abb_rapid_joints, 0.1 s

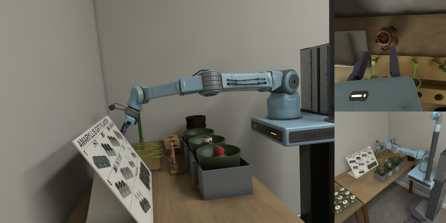R joints -22 85 -78 51 82 70 114, 855 20 164, 53 11 -84, 20 -98 0, 50. Torso joints 581. Base. Camera 684 1058 369, -5 -99 -12, -99 6 -9
MoveAbsJ [-22.1,84.7,-77.7,51.2,82.2,69.9,114.0], vmax, fine, tool0;
g_MoveTo 49.7;
Set_torso [580.5];
Set_base [0.0,0.0,0.0];

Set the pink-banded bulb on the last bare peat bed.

MoveAbsJ [-21.5,85.1,-77.7,49.8,82.2,69.6,114.8], vmax, fine, tool0;
Set_base [0.0,0.2,0.0];
